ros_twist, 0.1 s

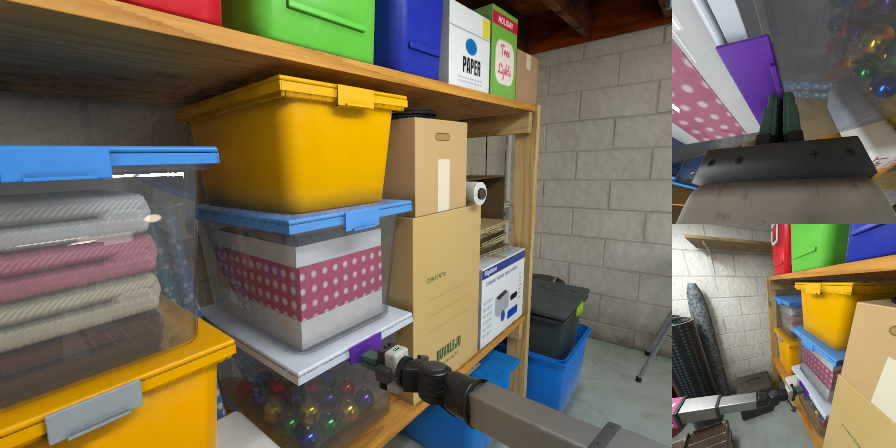R 983 -108 271, 100 2 -7, -7 0 -100, 4. Camera 427 523 749, 71 -69 -16, -70 -71 -4

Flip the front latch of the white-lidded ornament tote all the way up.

twist: {linear: {x: -0.007, y: -0.001, z: 0.008}, angular: {x: -0.04, y: 0.25, z: 0.01}}
gripper: {position: 0.000}
